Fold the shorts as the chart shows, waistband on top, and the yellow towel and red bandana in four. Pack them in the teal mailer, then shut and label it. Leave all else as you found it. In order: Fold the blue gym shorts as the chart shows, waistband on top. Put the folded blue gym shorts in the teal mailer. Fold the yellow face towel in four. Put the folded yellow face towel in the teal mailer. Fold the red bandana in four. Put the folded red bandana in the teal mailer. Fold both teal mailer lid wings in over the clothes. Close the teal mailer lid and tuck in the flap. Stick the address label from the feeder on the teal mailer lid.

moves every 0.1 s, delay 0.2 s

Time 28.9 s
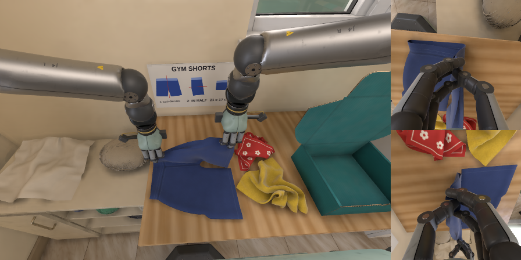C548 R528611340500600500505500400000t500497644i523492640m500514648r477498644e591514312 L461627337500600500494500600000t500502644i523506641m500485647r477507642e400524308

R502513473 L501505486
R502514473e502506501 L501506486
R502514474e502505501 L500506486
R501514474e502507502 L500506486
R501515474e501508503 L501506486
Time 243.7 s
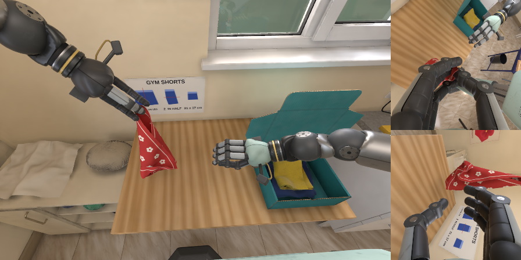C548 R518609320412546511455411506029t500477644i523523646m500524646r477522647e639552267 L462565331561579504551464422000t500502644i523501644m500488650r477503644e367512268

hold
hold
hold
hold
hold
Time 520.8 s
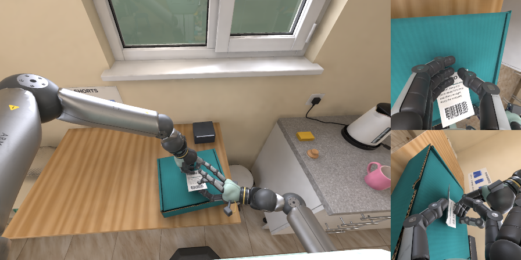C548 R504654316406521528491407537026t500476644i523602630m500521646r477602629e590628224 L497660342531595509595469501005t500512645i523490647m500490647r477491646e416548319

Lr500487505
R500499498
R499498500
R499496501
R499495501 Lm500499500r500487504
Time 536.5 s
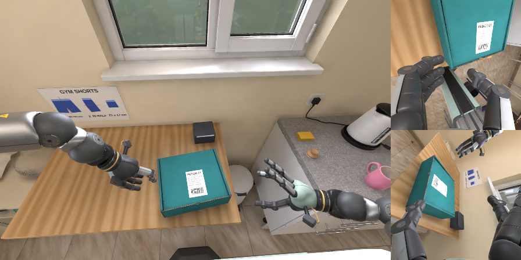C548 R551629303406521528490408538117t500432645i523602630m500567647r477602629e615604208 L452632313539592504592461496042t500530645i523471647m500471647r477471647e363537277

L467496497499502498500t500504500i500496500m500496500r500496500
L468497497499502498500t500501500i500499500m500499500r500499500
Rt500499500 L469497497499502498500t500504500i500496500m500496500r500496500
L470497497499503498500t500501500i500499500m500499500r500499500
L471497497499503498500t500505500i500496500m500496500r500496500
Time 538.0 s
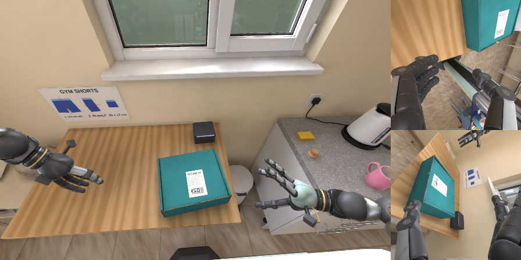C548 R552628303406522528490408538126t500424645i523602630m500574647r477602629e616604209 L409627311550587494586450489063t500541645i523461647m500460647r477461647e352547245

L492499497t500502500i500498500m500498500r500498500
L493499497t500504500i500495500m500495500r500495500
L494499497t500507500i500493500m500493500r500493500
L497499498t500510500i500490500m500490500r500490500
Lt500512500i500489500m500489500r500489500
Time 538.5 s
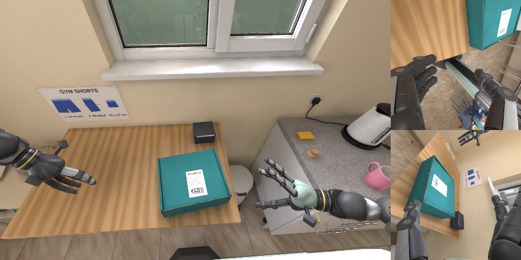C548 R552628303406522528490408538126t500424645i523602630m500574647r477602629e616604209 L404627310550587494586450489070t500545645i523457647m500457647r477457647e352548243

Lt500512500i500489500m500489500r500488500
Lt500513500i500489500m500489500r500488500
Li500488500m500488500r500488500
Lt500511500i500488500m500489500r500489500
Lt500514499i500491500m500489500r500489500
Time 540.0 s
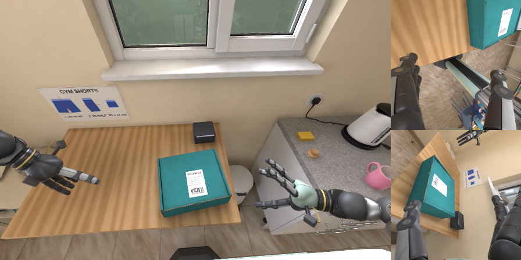C548 R552628303406522528490408538126t500424645i523602630m500574647r477602629e616604209 L403627309550587494586450489126t500575646i523426647m500426647r477426647e352548243

hold
hold
hold
hold
hold
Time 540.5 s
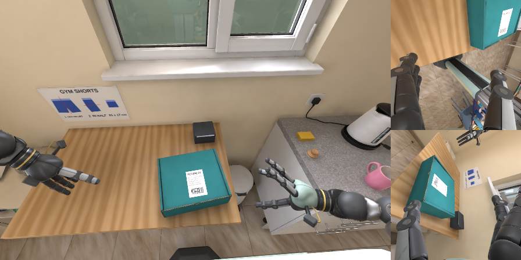C548 R552628303406522528490408538126t500424645i523602630m500574647r477602629e616604209 L403627309550587494586450489126t500575646i523426647m500426647r477426647e352548243

done
